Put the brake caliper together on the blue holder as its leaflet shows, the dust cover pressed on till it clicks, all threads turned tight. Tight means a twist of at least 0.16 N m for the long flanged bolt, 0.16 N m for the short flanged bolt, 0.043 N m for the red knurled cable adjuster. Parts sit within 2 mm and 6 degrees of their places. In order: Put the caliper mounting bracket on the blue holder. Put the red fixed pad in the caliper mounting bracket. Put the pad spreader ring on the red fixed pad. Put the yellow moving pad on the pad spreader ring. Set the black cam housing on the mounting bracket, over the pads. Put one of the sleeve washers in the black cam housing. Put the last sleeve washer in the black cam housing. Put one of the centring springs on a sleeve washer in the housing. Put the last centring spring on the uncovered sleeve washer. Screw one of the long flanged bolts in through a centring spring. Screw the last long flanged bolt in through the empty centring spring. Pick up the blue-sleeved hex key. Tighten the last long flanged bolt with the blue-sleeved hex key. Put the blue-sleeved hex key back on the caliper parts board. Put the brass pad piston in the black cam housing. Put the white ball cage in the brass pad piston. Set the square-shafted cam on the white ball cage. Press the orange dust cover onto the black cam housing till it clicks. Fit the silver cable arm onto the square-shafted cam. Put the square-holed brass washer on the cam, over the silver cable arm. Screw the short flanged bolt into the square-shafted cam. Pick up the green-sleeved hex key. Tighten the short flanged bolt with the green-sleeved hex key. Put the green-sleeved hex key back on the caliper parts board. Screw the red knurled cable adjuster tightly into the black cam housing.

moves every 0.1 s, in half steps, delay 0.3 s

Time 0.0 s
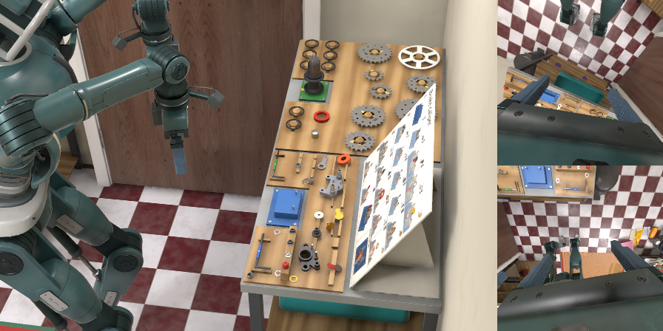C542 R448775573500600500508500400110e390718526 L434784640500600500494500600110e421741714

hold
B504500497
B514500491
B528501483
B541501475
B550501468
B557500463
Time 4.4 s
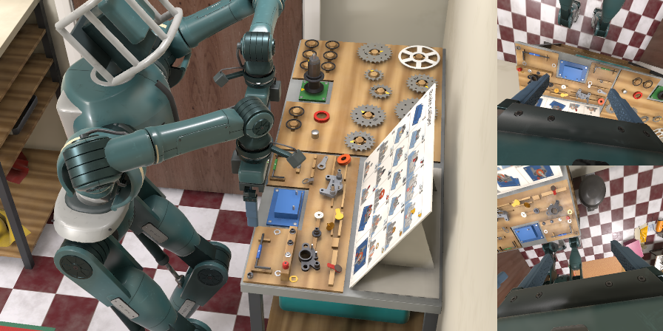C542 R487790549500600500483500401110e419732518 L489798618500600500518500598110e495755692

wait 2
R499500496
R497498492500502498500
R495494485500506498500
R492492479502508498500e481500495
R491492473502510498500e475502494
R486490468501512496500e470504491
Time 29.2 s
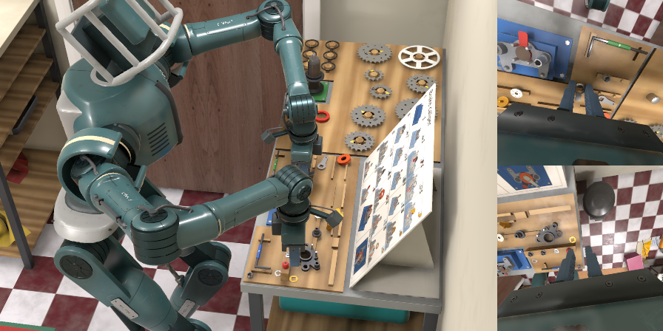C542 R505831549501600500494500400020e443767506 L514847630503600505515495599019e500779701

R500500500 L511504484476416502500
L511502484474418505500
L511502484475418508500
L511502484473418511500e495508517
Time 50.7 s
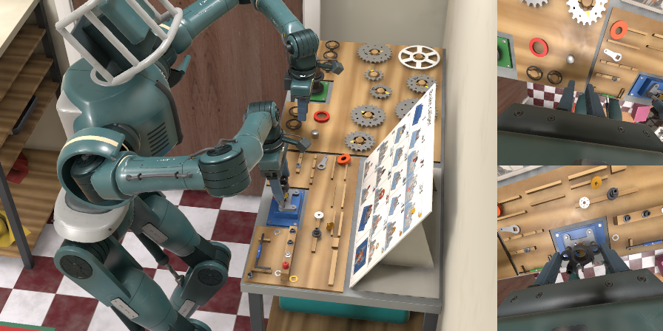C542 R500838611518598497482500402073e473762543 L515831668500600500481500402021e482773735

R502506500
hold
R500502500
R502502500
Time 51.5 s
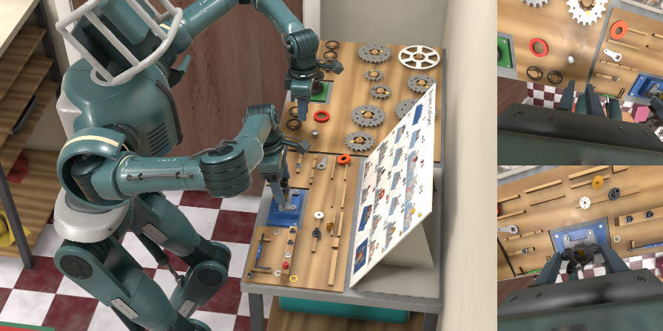C542 R500840611520598497483500401073e473763543 L515831668500600500481500402021e482773735

R502504500502500514500
R502502500505500515500
R500502500505500515500
R500504500503500516500
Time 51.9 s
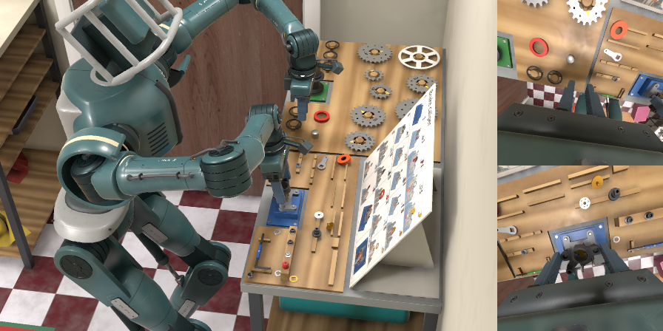C542 R501841611517599496483499401073e474764544 L515831668500600500481500402021e481773735

R498502500502500514500
R498502500501500508500
hold
hold
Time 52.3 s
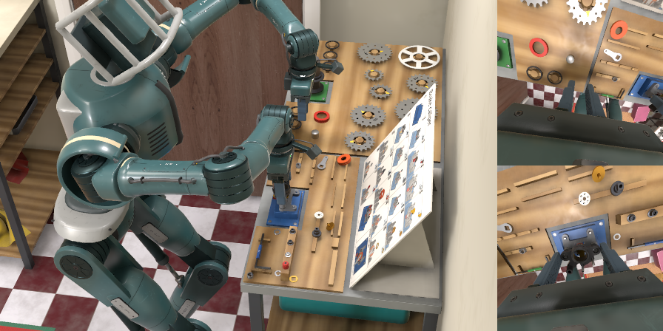C542 R501841611504600499483500402073e474767543 L515831668500600500481500402021e482773735

hold
R500504500
R500510500
R500514500
R500514500500500500511
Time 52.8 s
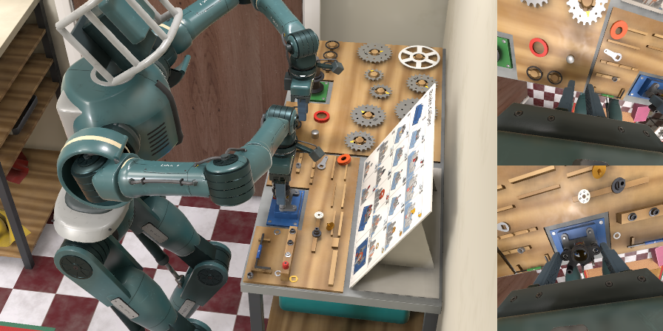C542 R501842611501600500483500402073e475768543 L515831668500600500481500402021e482773735

hold
R500502500
hold
hold
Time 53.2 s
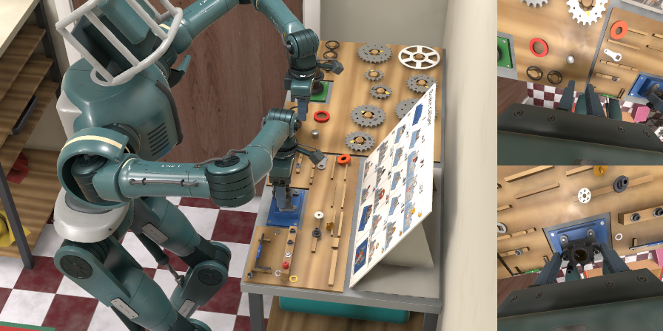C542 R501844611501600500483500401073e475769543 L515831668500600500481500402021e482773735

R500496500
R500486500
R500462500
R501444492500500500460
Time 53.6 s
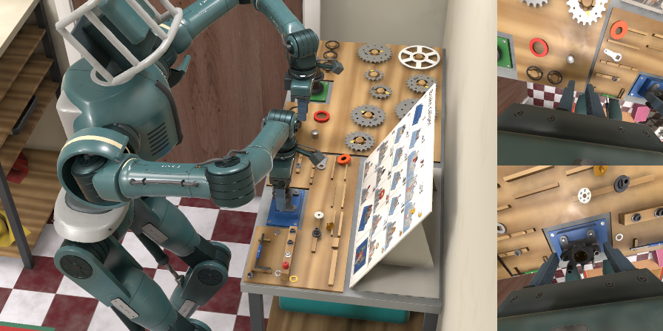C542 R501844611501600500483500402084e475770543 L515831668500600500481500402021e482773735

R496454456500500500460
R489474417500500500460e457482428
R485490393500500502460e446492414
R484500385500500502461e440506411
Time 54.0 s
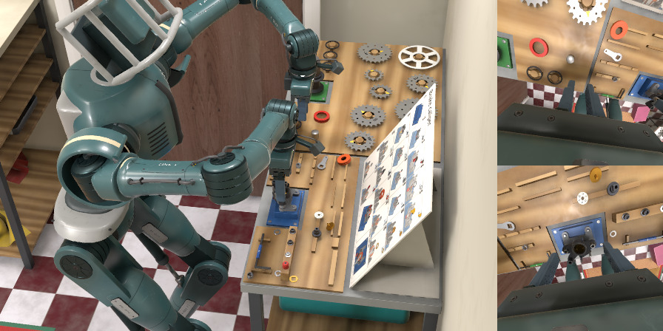C542 R501836609501600500483500401079e474766542 L515831668500600500481500402021e482773735

R485506383e434514414
R486508385e429516421
R486510385e427518430
R485516393e431520443
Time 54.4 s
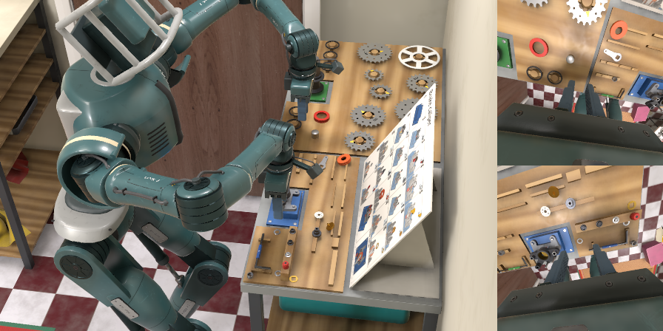C542 R498834586500600500483500402043e462765524 L515831668500600500481500402021e481773735

R489530425
R493542463
R498530486
R500510498498500500500
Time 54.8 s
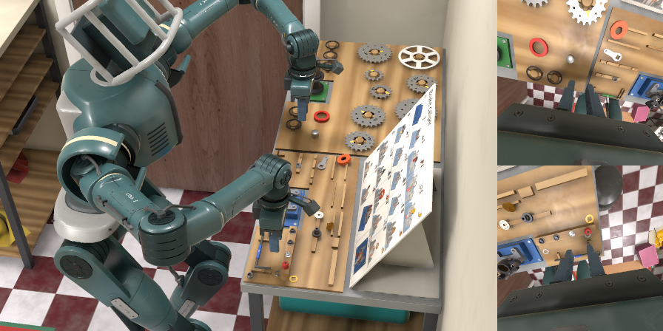C542 R495837562501600501483501402026e446769508 L515831668500600500481500402021e481773735

hold
hold
R502522500
R502544500
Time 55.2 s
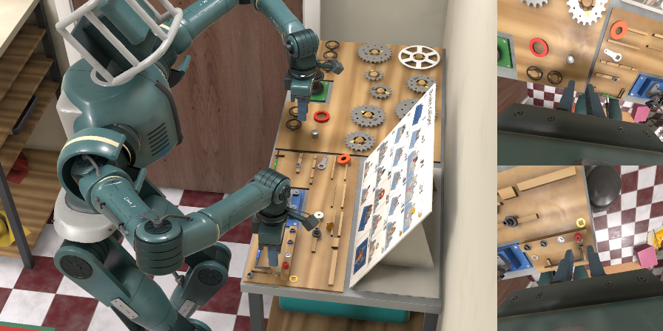C542 R494842559500600500483500401026e444772505 L515831668500600500481500402021e481773735

R500552500
R500548500
R500532500
R500516500
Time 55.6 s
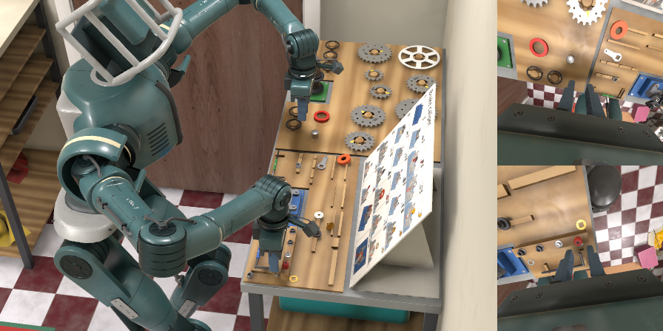C542 R495848559500600500483500401026e445774506 L515831668500600500481500402021e481773735

R500506500
R500504500500500500486
hold
hold
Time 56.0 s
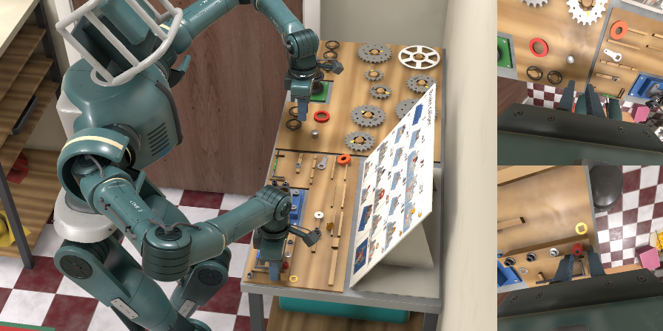C542 R495854559500600500483500401026e446777506 L515831668500600500481500402021e482773735

hold
hold
hold
hold
R500498500
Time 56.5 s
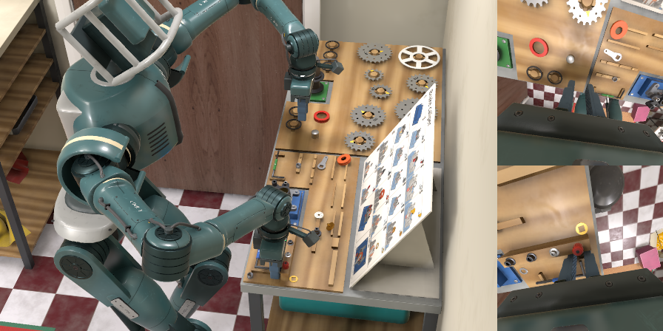C542 R495854559500600500483500401015e446777506 L515831668500600500481500402021e482773735

R500490500
R500466500
R500442502500502500500e489472498
R502424510500510500500e497464507
R504418522498522502500e506462513
R508444547494546503500e534464533
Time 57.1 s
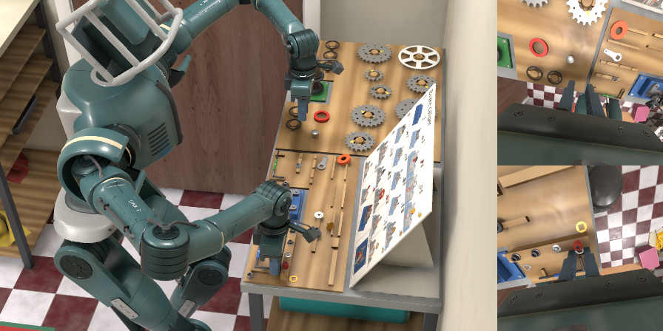C542 R495849559500600500483500402015e445776506 L515831668500600500481500402021e482773735

R513476571492570503500e560468554
R513494583491580504500e568472565
R513498583492584501500e563476570
R512500581492584499500e558480573
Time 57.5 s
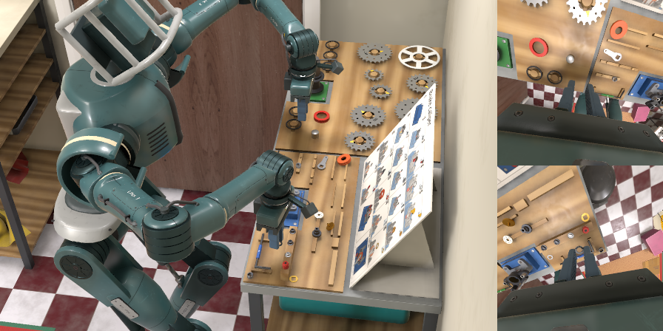C542 R496835567499600497457497410015e448768509 L515831668500600500481500402021e482773735

R513500583490582500500e555480580
R513500583487582498500
R512500581487582496500
R513498583487582496500
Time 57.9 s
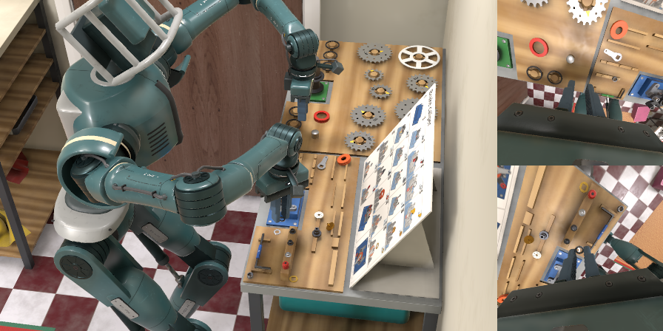C542 R498835585494599492412491453015e462762525 L515831668500600500481500402021e482773735

R513498583487582494500
R510500581484582493500e523486597
R510502578484578493500
R508516557489558494500
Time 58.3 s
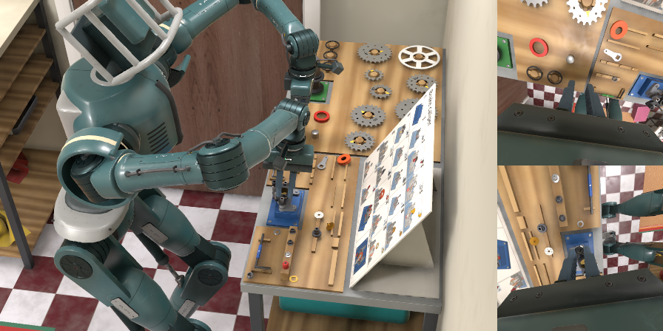C542 R501835603489599487401491514015e472759544 L515831668500600500481500402021e482773735

R506530535493536497500
R503522516496516499500
R501506504498504498500
hold
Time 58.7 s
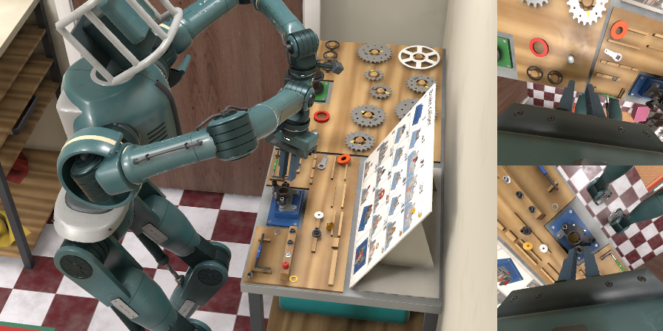C542 R503837618486598483421499561015e477758564 L515831668500600500481500402021e482773735

hold
R500506498
R500510498502498500500
R500510498
